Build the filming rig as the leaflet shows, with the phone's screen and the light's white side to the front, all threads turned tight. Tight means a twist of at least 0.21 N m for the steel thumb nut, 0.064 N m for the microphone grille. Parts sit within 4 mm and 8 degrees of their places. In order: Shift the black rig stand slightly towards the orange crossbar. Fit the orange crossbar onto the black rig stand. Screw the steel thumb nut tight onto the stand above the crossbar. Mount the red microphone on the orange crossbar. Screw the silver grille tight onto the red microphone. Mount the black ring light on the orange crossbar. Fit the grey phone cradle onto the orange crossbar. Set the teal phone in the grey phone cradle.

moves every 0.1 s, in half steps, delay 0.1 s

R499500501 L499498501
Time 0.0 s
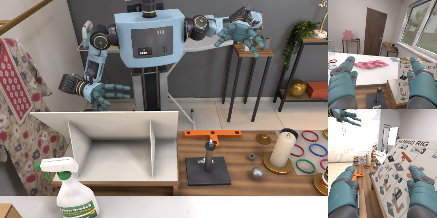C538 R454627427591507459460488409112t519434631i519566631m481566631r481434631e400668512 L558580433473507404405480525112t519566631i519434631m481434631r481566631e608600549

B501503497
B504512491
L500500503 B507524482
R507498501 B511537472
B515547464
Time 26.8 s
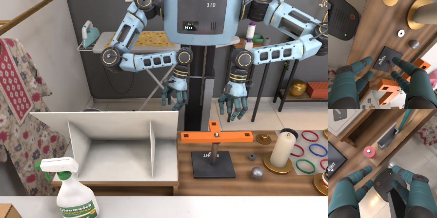C538 R504659459475594476431500572042t519471631i519529631m481529631r481471631e443616485 L565654434490595471530475408041t519529631i519471631m481471631r481529631e646586462

L563554506493618464500
L561556493500620462500
L556556478508620461500e506482500
L551556462514620464500e489484482
L544556448520620467500e471488463
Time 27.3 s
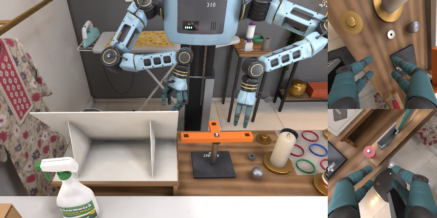C538 R504659460475594476431500572042t519471631i519529631m481529631r481471631e443616485 L577666434491597477445477420041t519529631i519471631m481471631r481529631e649583466

L538556435523620472500e461492454
L529556424523618478500
L520558418520610483500
L511556437512584490500
L504554463507554495500
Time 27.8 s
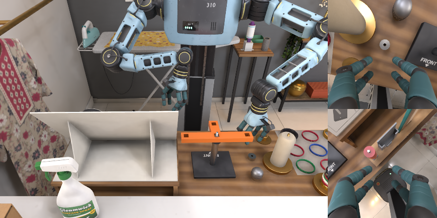C538 R504659459475594476431500572042t519471631i519529631m481529631r481471631e443616485 L584678420499600498401498485041t519529631i519471631m481471631r481529631e639584455

L502536486
L500520497499510499500
hold
hold
hold
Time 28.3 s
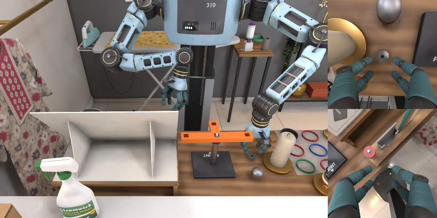C538 R504659460475594476431500572042t519471631i519529631m481529631r481471631e443616485 L585684416500600500400500502041t519529631i519471631m481471631r481529631e636586454

L500514503500500500500
L500528503
L500536503501502501500
L499536504
L500524503
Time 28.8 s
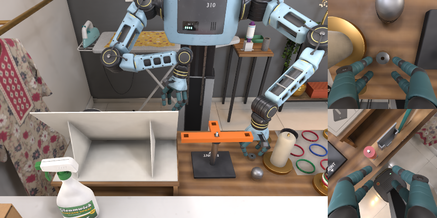C538 R504659459475594476431500572042t519471631i519529631m481529631r481471631e443616485 L585689416500600500400500502041t519529631i519471631m481471631r481529631e635589453

hold
hold
Lt500493500i500506500m500506500r500494500
Lt500497499i500504499m500504499r500496499
Lt500490497i500515496m500515496r500485496
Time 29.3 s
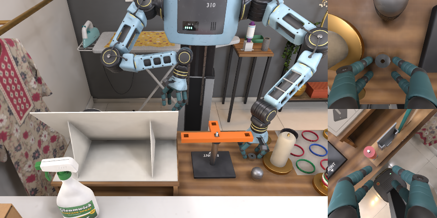C538 R504659460475594476431500572042t519471631i519529631m481529631r481471631e443616485 L585691417499600500400499502035t519525631i519474631m481474631r481526631e634590453

Lt500495500i500505500m500505500r500495500
Lt500501501i500498501m500503501r500497501
Lt500499500i500502500m500500501r500500501
Lt500491497i500516495m500513496r500487496
Lt500483493i500527489m500524489r500476489
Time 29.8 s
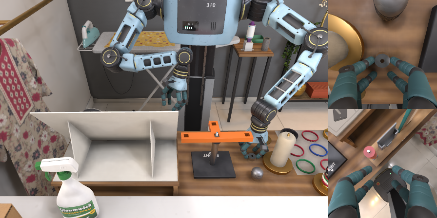C538 R504659460475594476431500572042t519471631i519529631m481529631r481471631e443616485 L585691417499600500400499502029t519523631i519477631m481481631r481519631e634590453

Lt500480492i500530486m500526486r500474486
Lm500517490r500483490
Lt500479492i500532485m500516492r500485492
hold
hold
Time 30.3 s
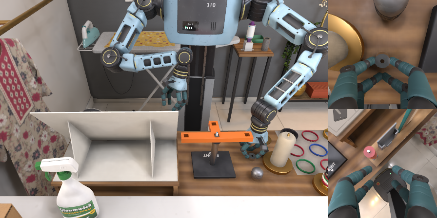C538 R504659459475594476431500572042t519471631i519529631m481529631r481471631e443616485 L585691417499600500400499502024t519520630i519479630m481495626r481505626e634590453

L499478507499494499500
L499456516499484499500
L500434538500458500500
L500422565500432500500
L498418582500412500500
